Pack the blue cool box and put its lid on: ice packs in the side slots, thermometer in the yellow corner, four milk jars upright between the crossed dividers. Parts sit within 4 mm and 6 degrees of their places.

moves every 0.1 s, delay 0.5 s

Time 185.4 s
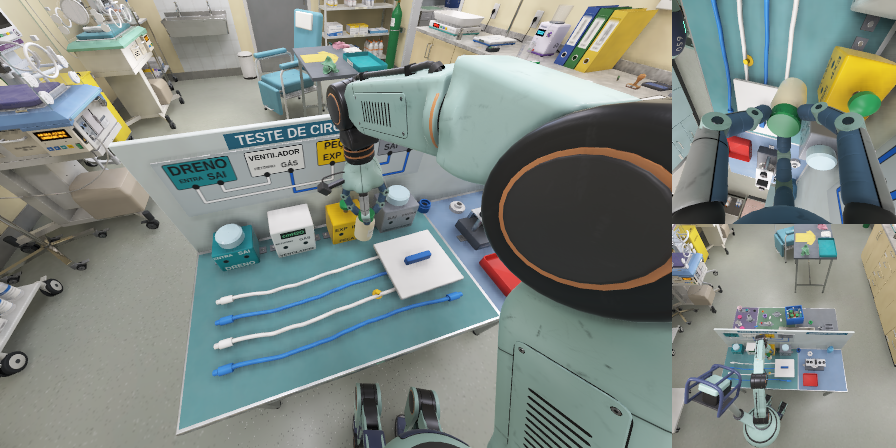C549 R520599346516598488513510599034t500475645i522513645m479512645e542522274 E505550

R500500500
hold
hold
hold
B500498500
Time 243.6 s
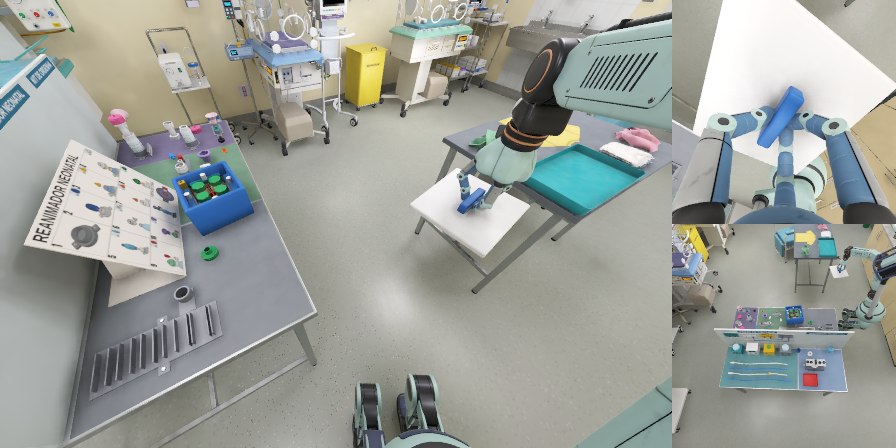C549 R578588343501600508566505425011t500479646i506507642m493507642e558512254 E505550

B565484584
B564484584
B563484583
B562485581
B560485577
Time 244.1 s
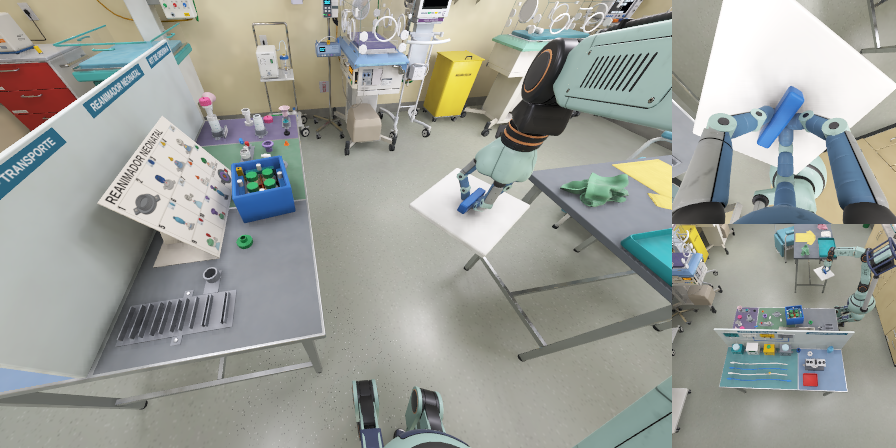C549 R578588343501600508566505425011t500479646i506507642m493507642e558512254 E505550

B558485576
B556485573
B554486570
B550487565
B546488561
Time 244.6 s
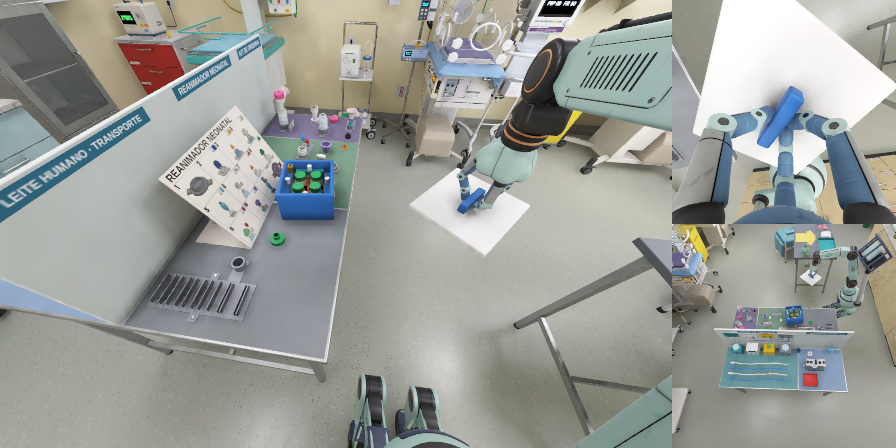C549 R578588342501600508566505425011t500479646i506507642m493507642e558512254 E505550

B543488556
B540489552
B536490547
B532491542
B527492536
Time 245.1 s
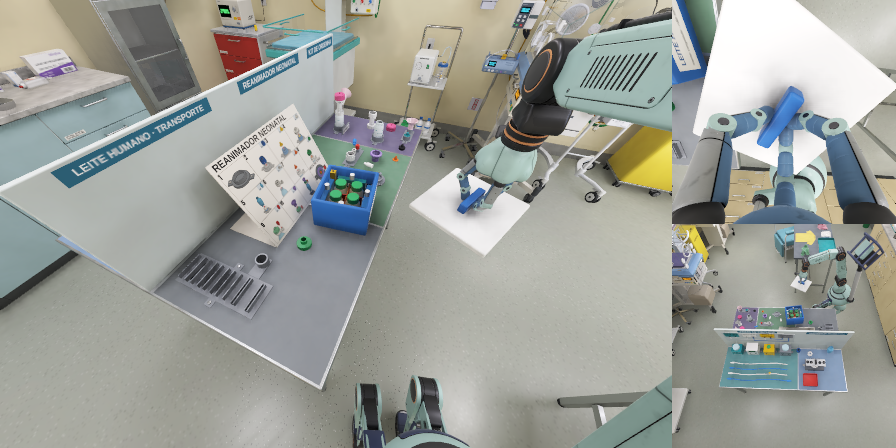C550 R578589342501600508566505425011t500479646i506507642m493507642e558512253 E505550

B523493531
B519494525
B515495519
B510496513
B505498507
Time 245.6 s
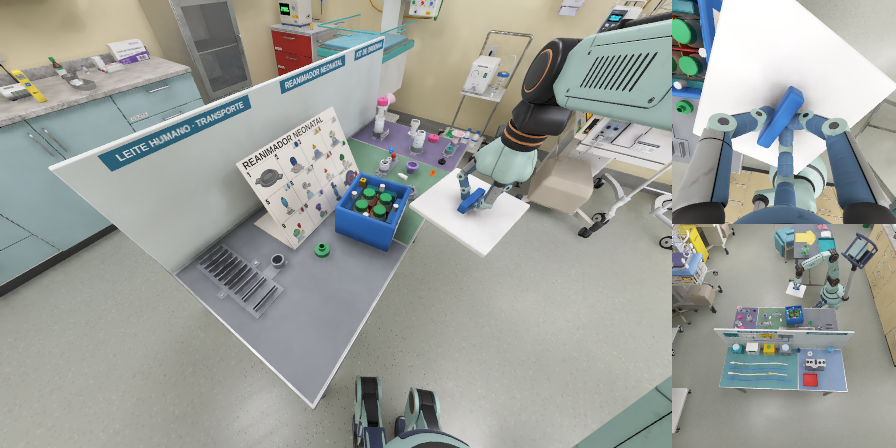C550 R578588342501600508566505425011t500479646i506507642m493507642e558512253 E505550

hold
hold
hold
hold
R490502509500498500500
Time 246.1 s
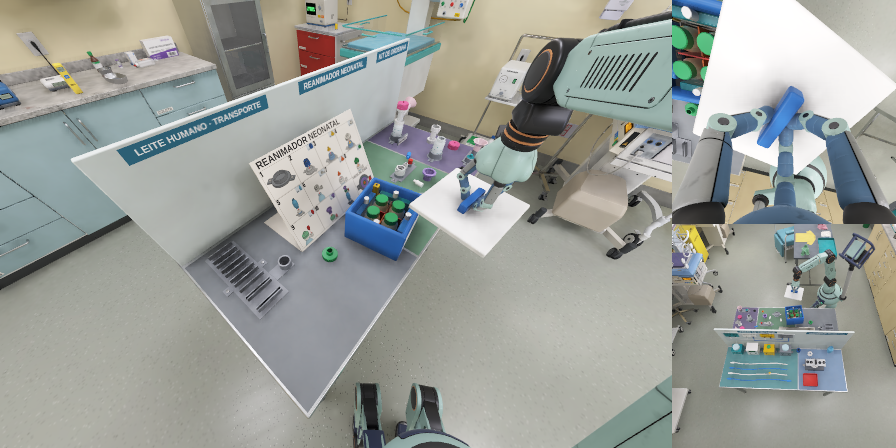C550 R578589342501600508566505425011t500479646i506507642m493507642e558512253 E505550

R479505518500495500500
R468509528500492500500
R460511534500491500500t500523488i497485494
R454512538500490501500
R453512539500489501500
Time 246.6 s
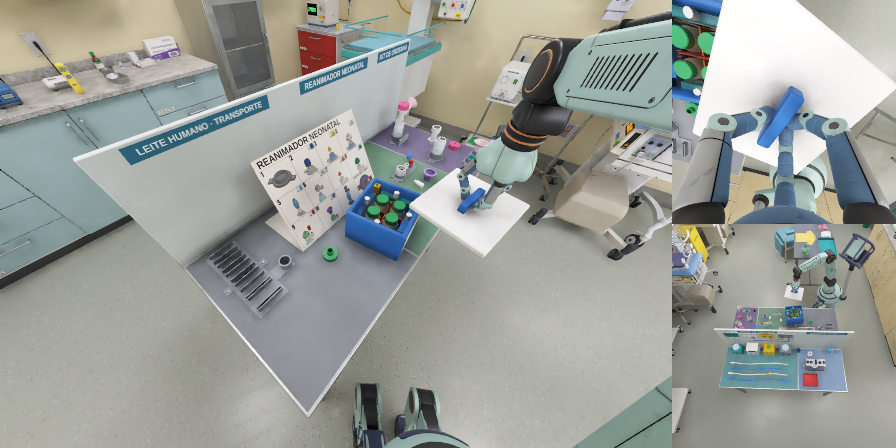C549 R577589344501600508566505425011t500479646i506507642m493507642e558512255 E505550

R455513538500489501500
R460515535501490501500
R469516526501492500500
R481515516501495500500
R491509507
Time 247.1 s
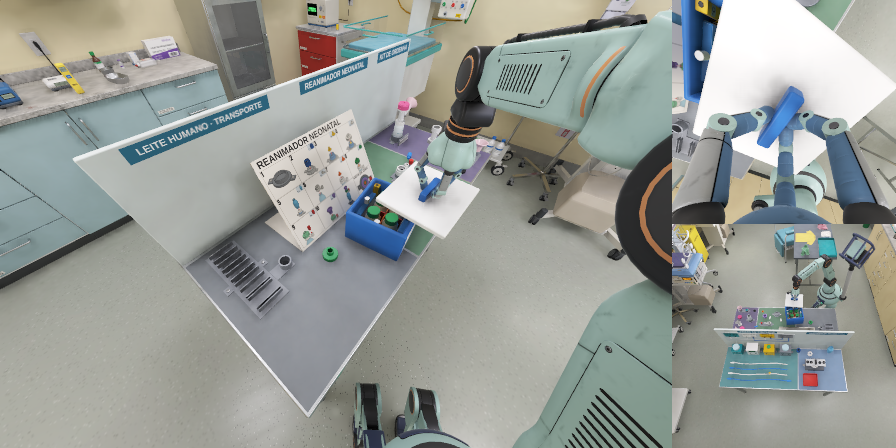C549 R555595362500600507578504438011t500479646i506507642m493507642e555520271 E505550

hold
hold
hold
R502510500501499503500
R503519500502498505500
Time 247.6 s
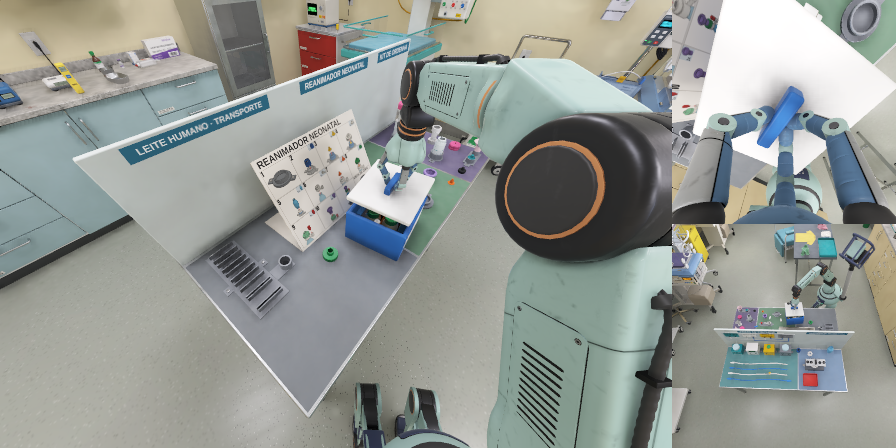C549 R540602373499600507585505448011t500479646i506507642m493507643e550528283 E505550

R503520499
R500515499
R500509496
R502503493
R503500491
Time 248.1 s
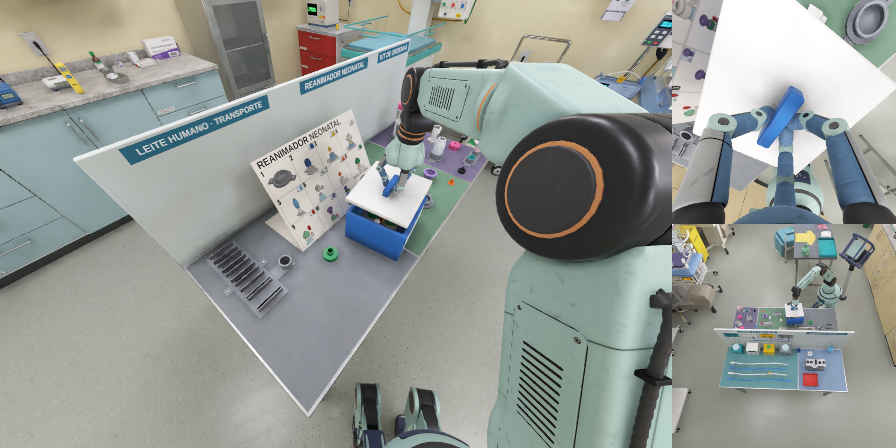C549 R541607374495599509586509449011t500479646i506507642m493507643e552528283 E505550

R502501492499500500500
R501503496496500499500
R500506499494500499500t500524487m501487496
R500506500495500499500
R500505501496500499500
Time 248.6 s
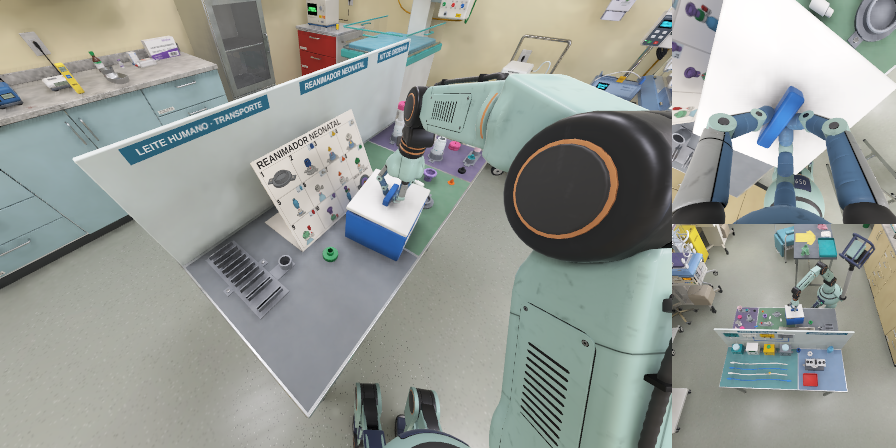C549 R542611371494599509586510450011t500479646i507507642m493507642e552527281 E505550

R500504501
R500504503
hold
hold
hold
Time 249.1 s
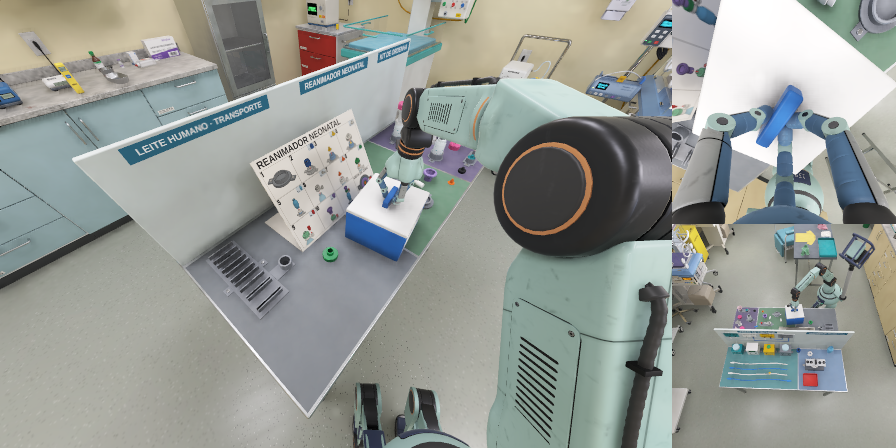C549 R542613371495600503586505449011t500478647i507506642m493506642e552530285 E505550

R500500500
hold
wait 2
Rt500521489i497488495m502489496
Rt500509496i498495498m501496498
Rt500499500i501500500m499500500
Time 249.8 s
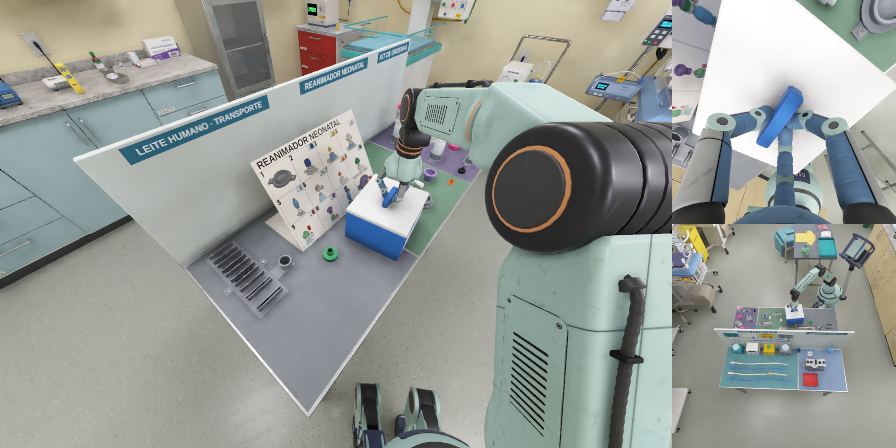C549 R542614372496600502586505449012t500478646i507506642m493506643e551531286 E505550

Rt500497500i503501500m497501500
Rt500496500i504502500m496502500
Rt500492499i514506502m486507502
Rt500493500i515507503m486507503
Rt500499500i512505503m489505503
Rm494502502
R500499500i503501501
R499497500i502500501
R499491500
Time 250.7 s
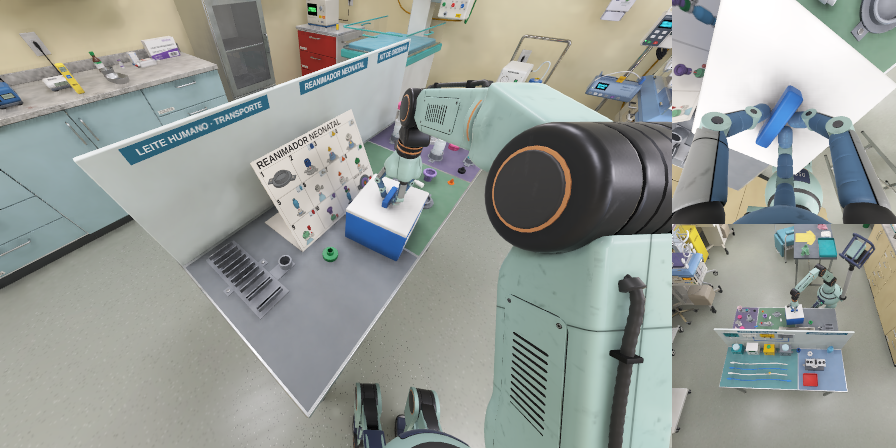C549 R542614372496600502586505449029t500470646i515511643m484511644e551531286 E505550

R500484500
R500475500
R500467500m499500500
R499466500
R500469500
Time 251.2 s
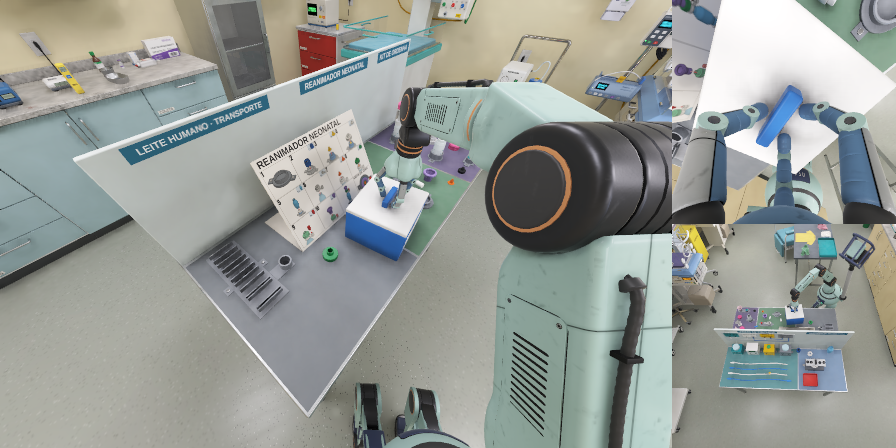C549 R541613372496600502586505449041t500471646i524514646m476514646e551531286 E505550

R500479500
R500492500
hold
hold
R500500500
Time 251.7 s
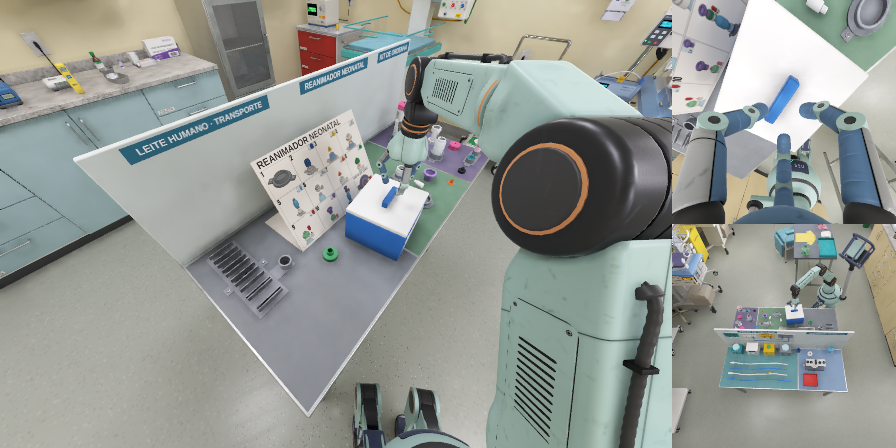C549 R541597372496600502586505449042t500471646i525514646m475514646e551529284 E505550

hold
hold
hold
hold
hold
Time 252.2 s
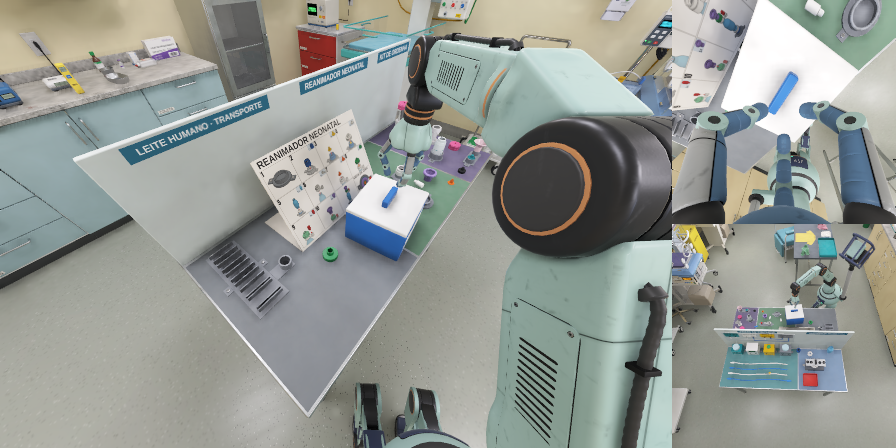C549 R541594372496600502586505449042t500471646i525514646m475514646e551529284 E505550

hold
hold
hold
hold
hold
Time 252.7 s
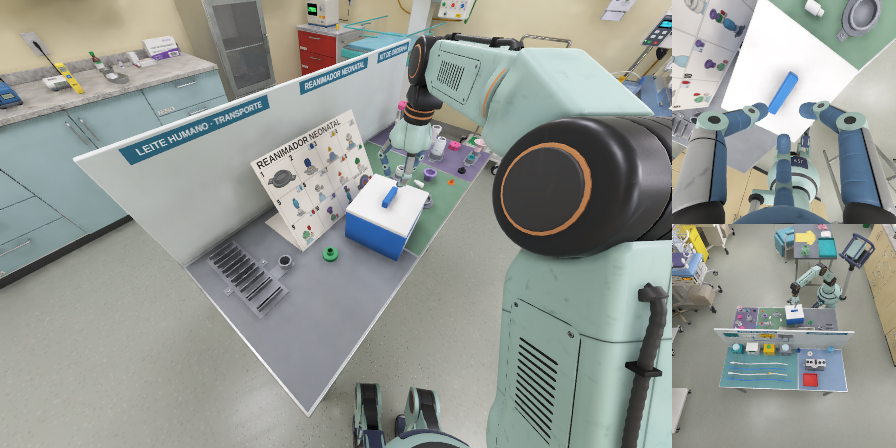C549 R541594372496600502586505449042t500471646i525514646m475514646e551529284 E505550

done
